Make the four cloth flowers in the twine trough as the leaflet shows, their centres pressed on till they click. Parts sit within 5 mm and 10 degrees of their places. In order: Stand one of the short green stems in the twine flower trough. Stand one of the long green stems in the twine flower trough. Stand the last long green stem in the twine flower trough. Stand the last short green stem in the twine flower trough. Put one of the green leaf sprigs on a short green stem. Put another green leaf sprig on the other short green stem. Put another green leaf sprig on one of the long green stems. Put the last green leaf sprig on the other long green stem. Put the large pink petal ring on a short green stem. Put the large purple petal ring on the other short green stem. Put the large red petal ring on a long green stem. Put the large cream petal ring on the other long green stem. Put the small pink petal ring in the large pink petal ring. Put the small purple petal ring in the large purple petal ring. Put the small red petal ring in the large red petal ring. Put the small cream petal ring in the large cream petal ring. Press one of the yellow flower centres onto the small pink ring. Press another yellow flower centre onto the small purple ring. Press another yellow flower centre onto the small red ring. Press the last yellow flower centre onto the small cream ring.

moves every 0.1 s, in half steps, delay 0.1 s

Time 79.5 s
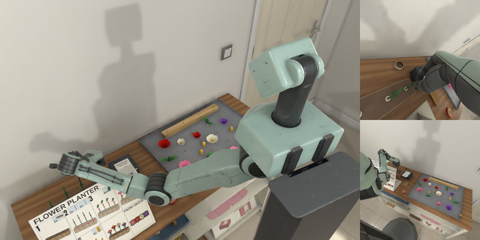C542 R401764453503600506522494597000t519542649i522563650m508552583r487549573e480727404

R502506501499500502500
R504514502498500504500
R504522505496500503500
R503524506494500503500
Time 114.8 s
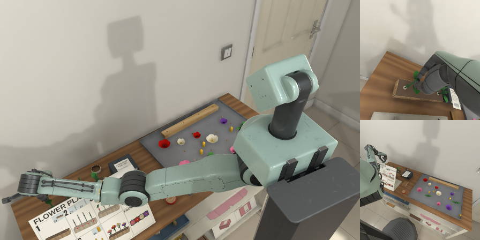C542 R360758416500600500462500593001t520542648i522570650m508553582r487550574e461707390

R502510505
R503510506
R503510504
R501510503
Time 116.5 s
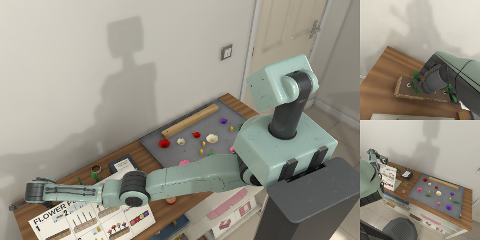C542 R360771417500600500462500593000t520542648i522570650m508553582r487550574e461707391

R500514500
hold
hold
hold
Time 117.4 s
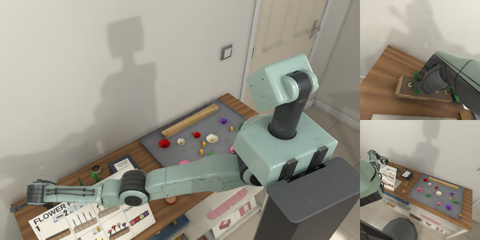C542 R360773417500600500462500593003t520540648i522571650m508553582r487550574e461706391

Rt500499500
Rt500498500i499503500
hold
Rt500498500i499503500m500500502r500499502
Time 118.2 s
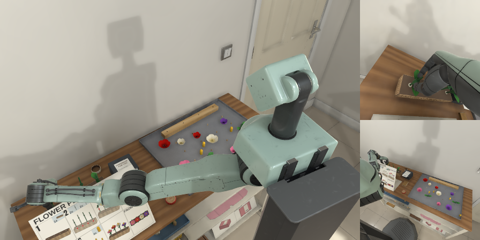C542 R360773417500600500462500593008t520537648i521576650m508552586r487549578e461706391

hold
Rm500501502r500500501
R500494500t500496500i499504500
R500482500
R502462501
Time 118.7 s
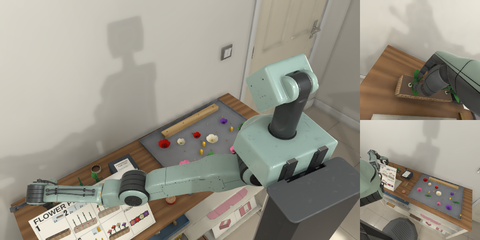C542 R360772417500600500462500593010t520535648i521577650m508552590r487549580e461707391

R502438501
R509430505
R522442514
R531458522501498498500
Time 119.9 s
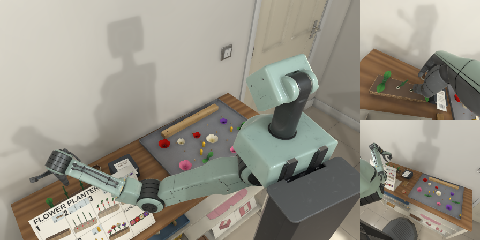C542 R381747432499600500457500590015t519532648i520580650m508553590r487549580e474731399

R603502565501490498500
R609510567499488497500
R609518567499488497500
R609526564499488497500
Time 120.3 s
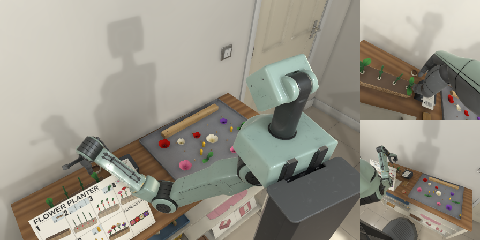C542 R406747448499600500448499586015t519532648i520580650m508553590r487549580e491748409

R611532560499486497500
R611538556499486497500
R612542554501486498500
R611542551501486498500
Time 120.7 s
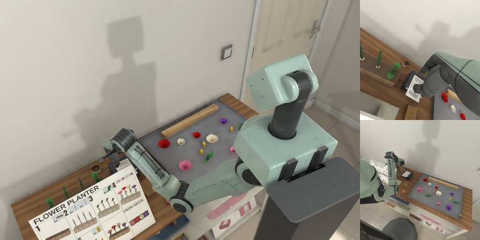C542 R427753459499600500441499581015t519532648i520580650m508553590r487549580e505757413

R610542549499486497500
R610544549499486497500
R609544546501486498500
R612540545500486500500
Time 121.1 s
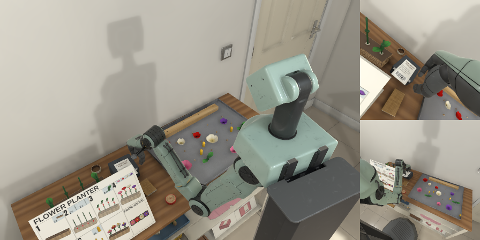C542 R452763470500600500432500573015t519532648i520580650m508553590r487549580e525766415

R613538543500486500500
R613534543501488498500
R611532542499488497500
R609528542498488499500
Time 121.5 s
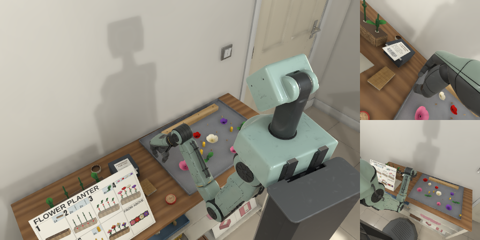C542 R479772481499600501424499565015t519532648i520580650m508553590r487549580e544771411

R611524542500490500500
R613522543501490498500
R615522544499490497500
R615520544499492497500
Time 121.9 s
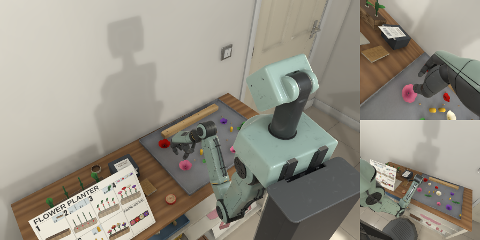C542 R504777490499600500418499558015t519532648i520580650m508553590r487549580e552772411

R614518546501492498500
R608518545501494498500
R593516539499496497500
R572510530499496497500
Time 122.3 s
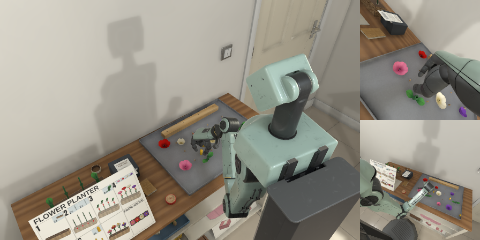C542 R526781499498600501416498554015t519532648i520580650m508553590r487549580e557772415

R546506520
R526504512
hold
R502500501
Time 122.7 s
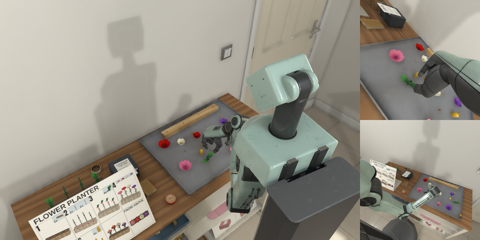C542 R537783504499600500414499552015t519532648i520580650m508553590r487549580e560770419

hold
hold
R496508500
R491518500
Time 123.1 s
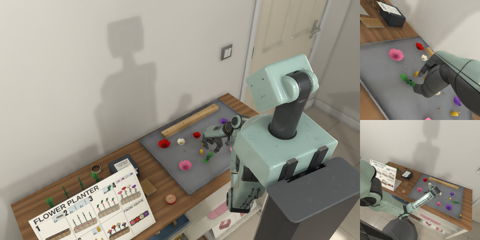C542 R538783504500600500415499552015t519532648i520580650m508553590r487549580e560770419

R484534500
R480546498
R487548500501500498500
R496544500
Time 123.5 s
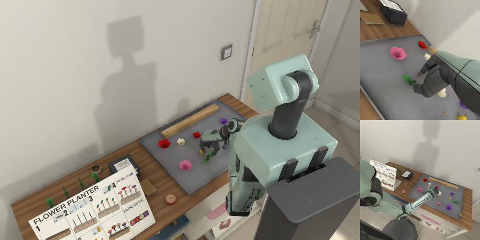C542 R534791504500600500415500552015t519532648i520580650m508553590r487549580e559771416

R498534499500500500500
R500522500
R500510500
hold
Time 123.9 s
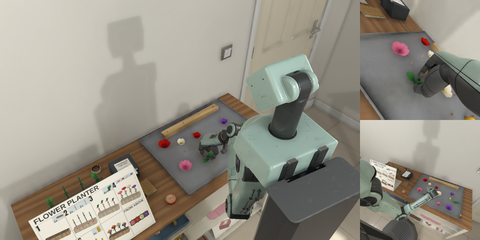C542 R534798504500600500415500552015t519532648i520580650m508553590r487549580e559772413

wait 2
Rt500503500i500498500
Rt500506500i501494500
Rt500509500i501491500
Rt500501500i500499500m500500499
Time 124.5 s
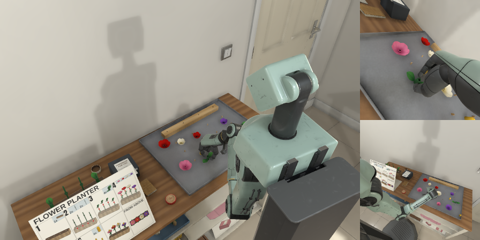C542 R534798504500600500415500552011t520535648i521578650m508553590r487549580e559772413

Rt500502499i500498499m500500497r500500497
Rt500500501i500499500m499500500r500499500
Rt500502501i500497501r500500501
Rt500503501
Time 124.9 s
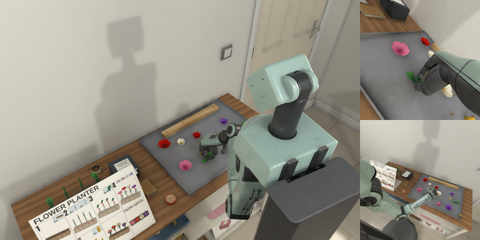C542 R534798504500600500415500552005t520539649i521573650m508553589r487548579e559772413

Rt500503499i500498499
Rt500505499i501496499m500500497r500500497
Rt500505499i501496499m501500496
Rr500500496
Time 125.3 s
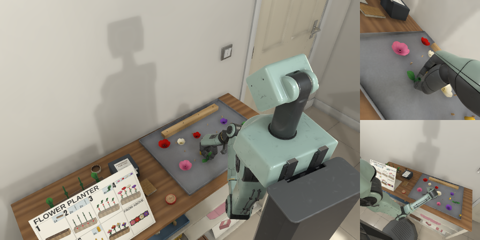C542 R534798504500600500415500552002t520541649i521571650m508553588r487549578e559772413

Rm500500496r500500497
Ri500496499r500501497
R500496500
R500488500
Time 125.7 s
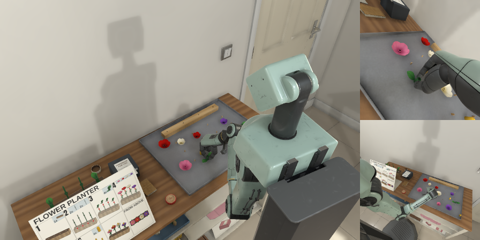C542 R534798504500600500415500552001t520542649i522571650m508553584r487549575e559772413

R500474500
R500460500
R500458500
R500468500i500497499
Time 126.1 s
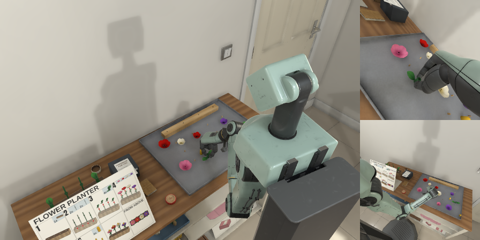C542 R534791504500600500415500552001t520542649i521571650m508553583r487549574e559771416

R500482500t500503499
hold
hold
hold
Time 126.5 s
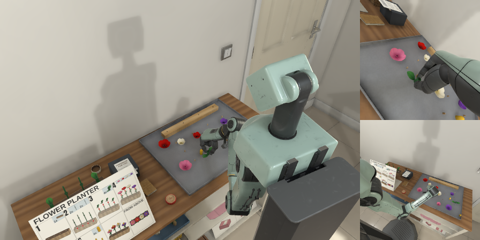C542 R534788504500600500415500552001t520542649i521571650m508553583r487549574e559771417

R490494497500498500500t500504499m500500499
R476488494
R455480487500496500500
R436474479500492500500
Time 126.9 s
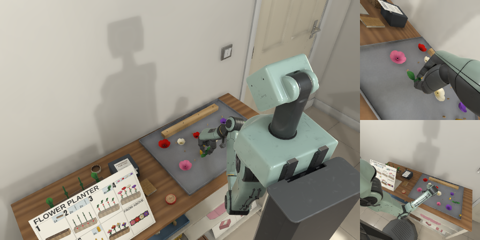C542 R530786503500600500414500551001t520542649i521571650m508553583r487549574e558771417

R415468472500486500500
R400464466499482502500
R391466461499480502500
R389470458499478502500
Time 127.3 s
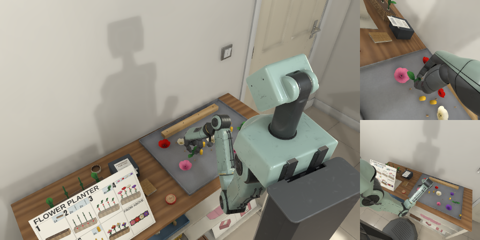C542 R508778495501600500408501539000t520542649i521571650m508553583r487549574e551770419

R387474457499474502500
R385478456498472504500
R385482456498470504500
R385480460499468502500
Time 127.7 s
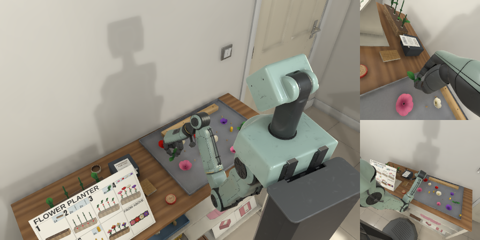C542 R486773487500600500403500523000t520542649i521571650m508553583r487549574e545769422

R385474465499466502500
R385470469498466504500
R384466471498466504500
R384464471498464504500
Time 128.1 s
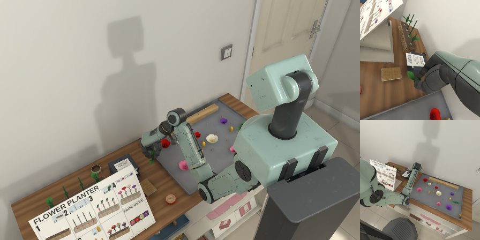C542 R461768479500600499400500497000t520542649i521571650m508553583r487549574e532764429

R386462472498464504500
R387460470498466504500
R387460466500466504500
R389460462501466503500
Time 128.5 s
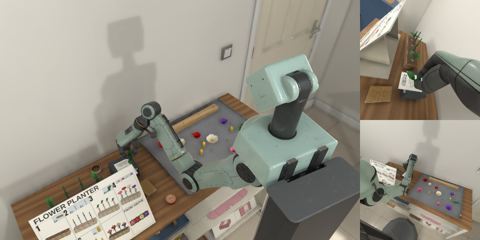C542 R432758471500600498405499468000t520542649i521571650m508553583r487549574e510750437

R391462458499466502500
R392464452498468504500
R396466443500470504500
R400470436500472504500
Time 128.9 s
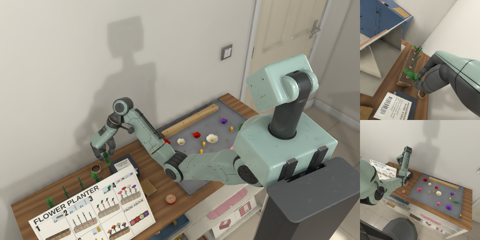C542 R411751462500600497415499448000t520542649i521571650m508553583r487549574e496738439

R405474428501474503500
R409480421501476503500
R414484415498478504500
R419488415498482504500
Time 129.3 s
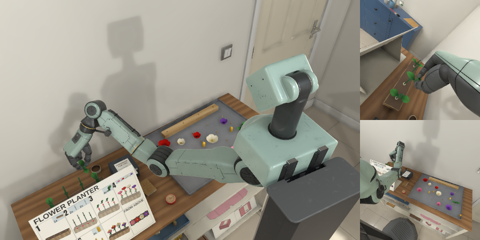C542 R389746443500600497428498431000t520543649i521571650m508553583r487549574e478721432

R427492428501486503500
R439496444501490503500
R457498465
R473500483499498502500
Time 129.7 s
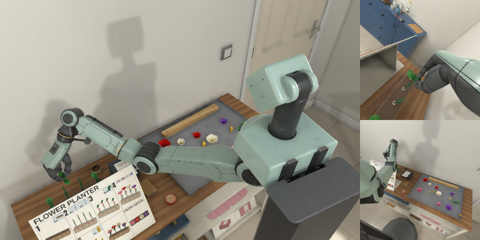C542 R376745430500600497434498425000t520543649i521571650m508553583r487549574e470711427

R487500495
hold
R501500503
hold
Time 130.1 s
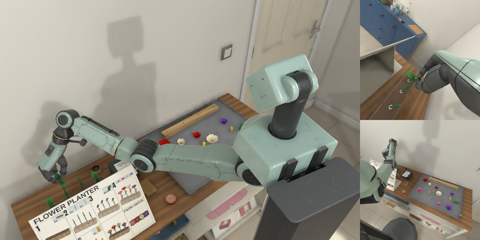C542 R374745429500600497434497425000t520543649i521571650m508553583r487549574e468706426

hold
hold
R502510501503506499500
R502520501504512497500
R502528501503512495500
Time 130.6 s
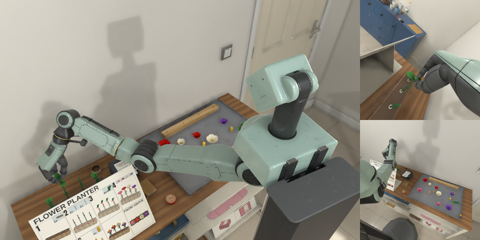C542 R374745429500600498433498426000t520543649i521570650m508553583r487549574e468708426

R501526503505510496500
R500522500
R498516499
R496510500500500500500
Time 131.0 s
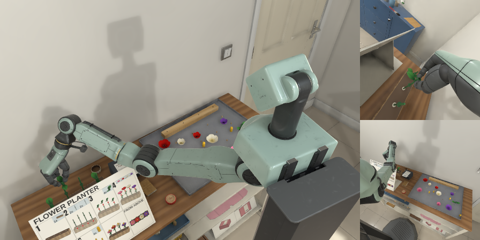C542 R374751429503600500428502431000t520543649i521570650m508553583r487549574e469712424

R496508500
R496508498
R498508499
R500508500
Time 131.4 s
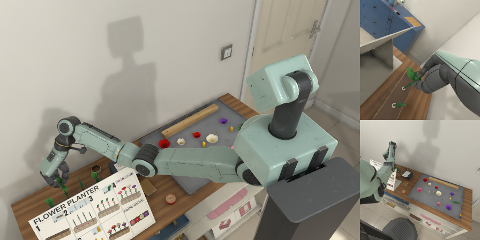C542 R373753429503600500428502431000t520543649i521570650m508553583r487549574e469711424

hold
hold
hold
R500496500501498498500
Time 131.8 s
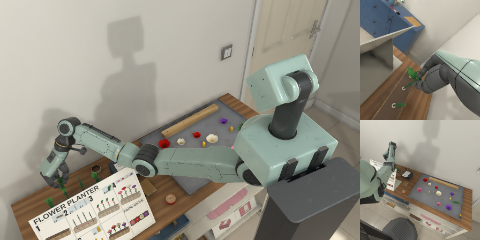C542 R373754429502600500428502431000t520543648i521570650m508553583r487549574e469711424

R500490500501492498500
R498480499504482497500
R499472497506476497500
R502464496506482497500
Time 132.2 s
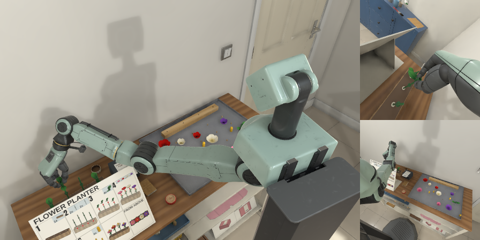C542 R373751429504600502435504424000t520543648i521570650m508553583r487549574e466702425

R505466498504490497500
R504474502
R504484502
R502494501
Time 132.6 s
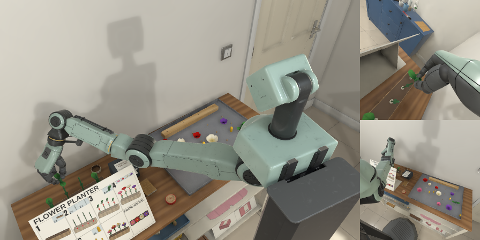C542 R373745429505600505440507420000t520543648i521570650m508553583r487549574e465698425

hold
hold
R502506501497500501500
R504516502
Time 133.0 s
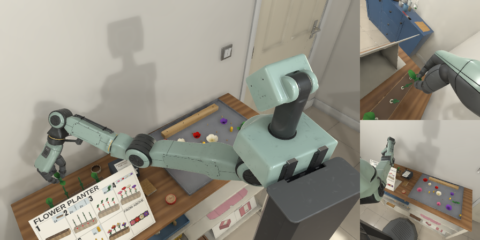C542 R374744429505600505440507420000t520543648i521570650m508553583r487549574e464698425

R504526502496500503500
R504528502495500504500
R504524502
R502518501
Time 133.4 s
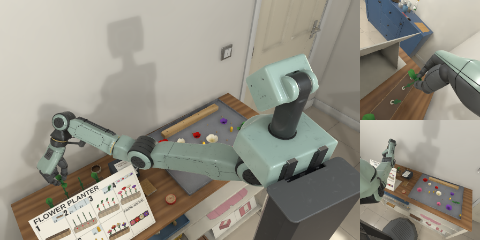C542 R374749429503600502440504420000t520543648i521570650m508553583r487549574e466702425

R498510499
R496508498
R496508498
R496508498
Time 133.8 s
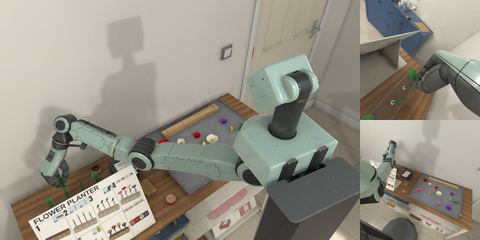C542 R374752429503600502440503420000t520543648i521570650m508553583r487549574e466702425

R498508499
R498508499
hold
hold
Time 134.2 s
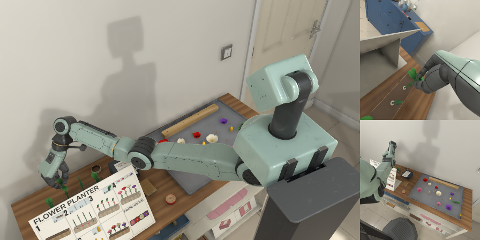C542 R373754429503600502440503420000t520543648i521570650m508553583r487549574e466702425

hold
hold
R502506501
R502514501
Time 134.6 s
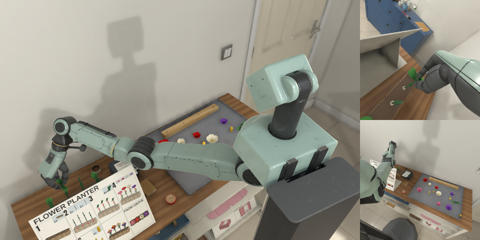C542 R373755429503600502440503420000t520543648i521570650m508553583r487549574e466702425

R500524500
R500530500
R500528500
R502524501
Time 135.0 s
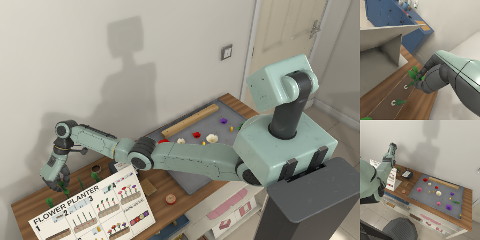C542 R373761429503600502440503420000t520543648i521570650m508553583r487549574e466702425

R502518501
R500518500
R500516500
R500512500
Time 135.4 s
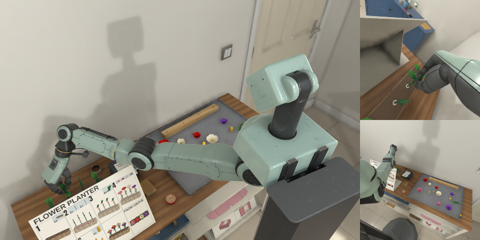C542 R374765429503600502440503420000t520543648i521570650m508553583r487549574e466702425

R500508500
hold
hold
Rt501502499
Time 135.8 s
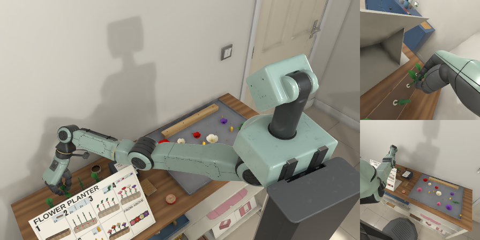C542 R373766429503600502440503420000t520543648i521570650m508553583r487549574e466702425

Rt500501500i500499500
Rt500499500i500501500
hold
Rt500499500i500501500
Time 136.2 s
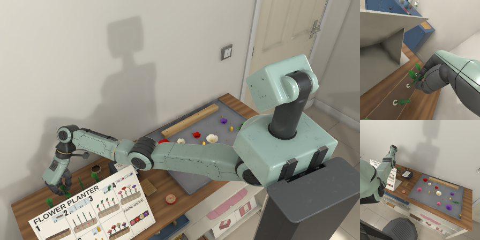C542 R373766429503600502440503420001t520542649i521571650m508553583r487549574e466702425

Rt500499500i500502500
Rt500497500i499504500
Rt500496500i499504500
Rt500496500m500500502r500500502
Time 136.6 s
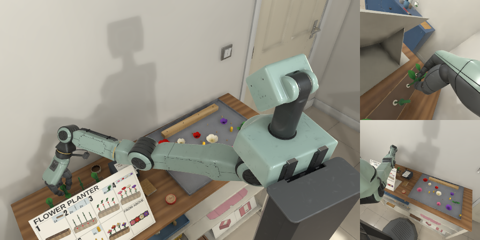C542 R373766429503600502440503420005t520540649i521574650m508553583r487549574e466702425

Rm500500503r500499504
Ri500501500r500499504
Rt500499500m500500503r500499503
Rm500500503r500500502
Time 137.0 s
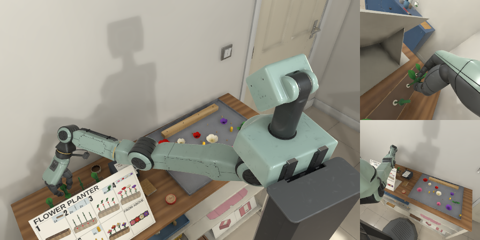C542 R373766429503600502440503420009t519537649i521576650m508553586r487548578e466702425

hold
Rm500500502r500500501
R500496500t500498500i499502500m500500502
R500486500t500496500i499504500
R500472500
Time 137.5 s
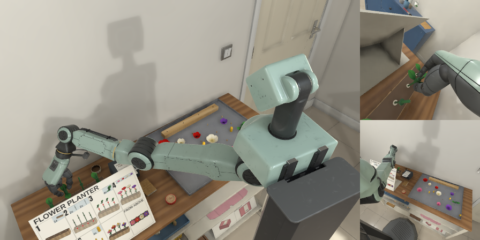C542 R373765429503600502440503420011t519535649i520577650m508553589r487548580e466702425

R500448500
R505428503
R519430519500502500500
R534444539500504500500
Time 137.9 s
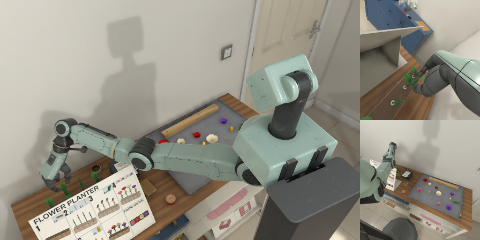C542 R374755429503600502440503420015t519532649i520580650m508553590r487548580e466703425

R545456554498506499500
R563474573498510499500
R580494591499514497500
R588508598499516497500
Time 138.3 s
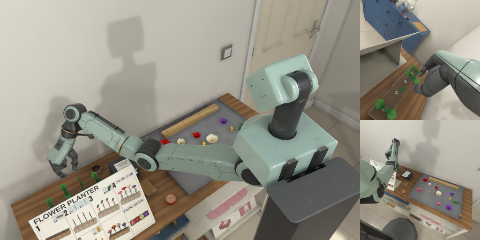C542 R385745443502600502435503424015t519532649i520580650m508553590r487548580e475715434

R590514597501516498500
R591518595501518498500
R591520593498520499500
R593524592498520499500
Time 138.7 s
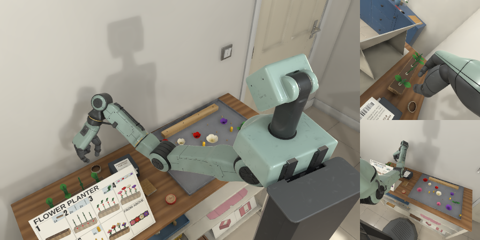C542 R402747462502600502427503432015t519532649i520580650m508553590r487548580e485724441

R596524591499522497500
R597522585501524498500
R598522583501524498500
R600522580501524498500
